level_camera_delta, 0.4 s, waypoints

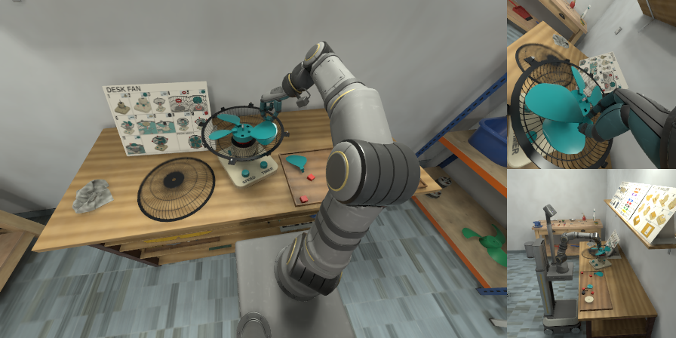R 52 350 486, -4 100 4, -93 -5 36, 4, tips 14 28 104, 14 51 105, 6 38 53. Base. Head -9 53. Camera 607, 0 79 61, 100 0 0

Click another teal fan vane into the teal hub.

R427505497497462496497t502516494i502484494m500500500 B500501500 E498498
